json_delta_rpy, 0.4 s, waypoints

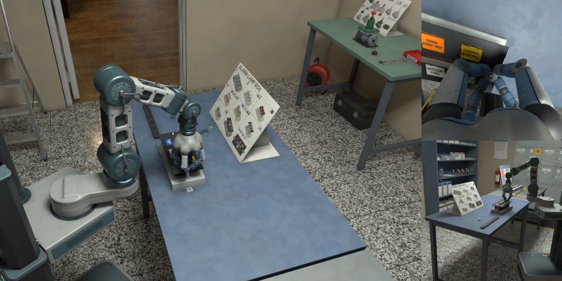R 457 -151 105, 0 0 -100, -85 -52 0, 18, tips 0 -19 156, 18 0 156, 0 19 156, -20 0 157. Base. Camera -320 -921 1045, 61 52 -60, 67 -75 3

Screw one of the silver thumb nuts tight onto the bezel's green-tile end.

{"arm": {"position": {"x": 0.1, "y": -0.1, "z": -0.1}, "rotation": {"roll": 0.0, "pitch": 0.0, "yaw": -9.3}, "grip": 0.02, "thumb": {"thumb_x": 0.0, "thumb_y": 17.1, "thumb_z": -9.4}, "index": {"index_x": -24.4, "index_y": 0.0, "index_z": -15.4}, "middle": {"middle_x": 0.0, "middle_y": -25.6, "middle_z": -15.6}, "ring": {"ring_x": 28.4, "ring_y": 0.0, "ring_z": -17.6}}, "base": {"forward": -0.1, "left": 0.0, "turn_left": 0.0}}
